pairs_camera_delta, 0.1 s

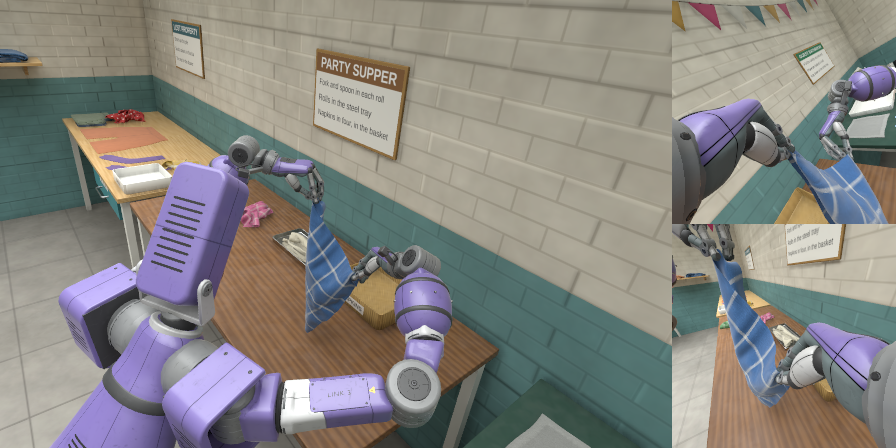R 52 135 1091, -69 57 45, 8 -55 83, 0, tips 14 42 125, 20 50 126, 5 50 125, -12 47 122. L -54 -68 1091, 49 80 35, -87 40 31, 0, tips 12 -43 123, 23 -46 124, 3 -50 127, -13 -47 122. Base. Camera 937, 7 -88 -46

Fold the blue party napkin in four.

R: position x=+12 y=-7 z=-12 rotation rx=+2.5 ry=+4.3 rz=-2.5 thumb thumb_x=+4 thumb_y=+23 thumb_z=-10 index index_x=-1 index_y=-15 index_z=-6 middle middle_x=+0 middle_y=-6 middle_z=-3 ring ring_x=+0 ring_y=+0 ring_z=+0 | L: position x=-2 y=+2 z=+3 rotation rx=+0.6 ry=-6.5 rz=-2.6 thumb thumb_x=+5 thumb_y=-19 thumb_z=-8 index index_x=-3 index_y=+9 index_z=-4 middle middle_x=+2 middle_y=+10 middle_z=-5 ring ring_x=+0 ring_y=+0 ring_z=+0 | base forward=+0 left=+0 turn_left=+0.0
